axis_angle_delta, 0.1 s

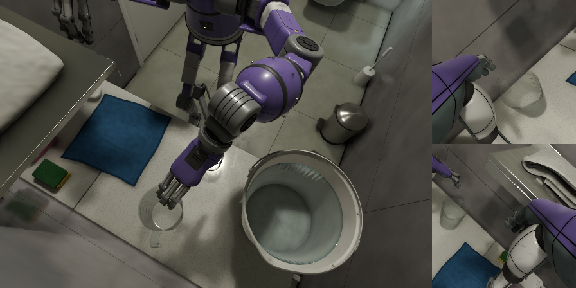R 474 -100 479, 0 0 -100, 100 0 0, 96, tips 15 -12 123, 21 106 124, 4 106 125, -13 107 122. L 670 129 272, -7 -2 -100, -88 46 5, 96, tips 15 36 106, 21 -130 107, 4 -130 108, -13 -131 105. Camera 819 202 834, -38 -5 -92, -25 97 5

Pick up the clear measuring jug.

right position: 0.0 0.0 0.0
left position: 3.0 -2.4 -2.9; rotation: -0.04 -0.43 -0.90 3.6; thumb: 0.0 0.0 0.0; index: 0.0 0.1 0.0; middle: 0.0 0.0 0.0; ring: 0.0 0.0 0.0
